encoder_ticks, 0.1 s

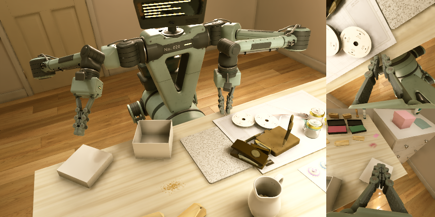R joints 95 102 -69 139 -118 89 66, 440 -469 136, 65 -42 -64, -54 -84 0, 0. L joints 95 31 -80 116 -80 100 67, 429 49 28, 0 0 -100, -33 -94 0, 10. Torso joints 175. Camera 1090 -404 609, -78 24 -58, 36 93 -9
3126,3207,1263,3635,705,3057,2804,0,3130,2405,1138,3370,1133,3181,2808,10,175

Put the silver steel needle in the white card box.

3126,3207,1263,3635,705,3057,2804,0,3122,2408,1132,3375,1122,3174,2808,10,175
